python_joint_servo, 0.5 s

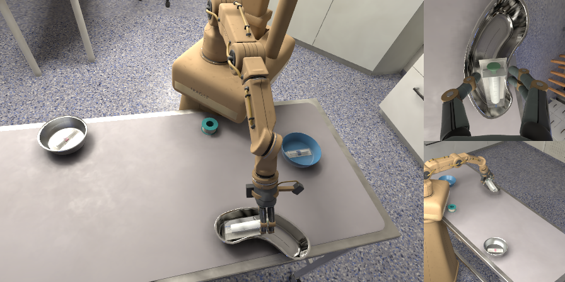R joints -43 82 35 -4 45 -6, 432 382 872, 25 36 -90, 79 46 41, 44, tips 0 -30 122, 10 29 123, -10 29 123. Torso joints 500. Camera 749 339 1529, -55 -24 -80, -52 85 11
arm.servo_j([-0.759, 1.425, 0.604, -0.063, 0.779, -0.101])
arm.gripper.move(0.044)
arm.move_thumb(0.000, -0.030, 0.122)
arm.move_index(0.010, 0.029, 0.123)
arm.move_middle(-0.010, 0.029, 0.123)
torso.move(0.500)

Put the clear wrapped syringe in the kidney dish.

arm.servo_j([-0.757, 1.196, 0.866, -0.045, 0.741, -0.101])
arm.gripper.move(0.052)
arm.move_thumb(0.000, -0.034, 0.122)
arm.move_index(0.010, 0.033, 0.123)
arm.move_middle(-0.010, 0.033, 0.123)
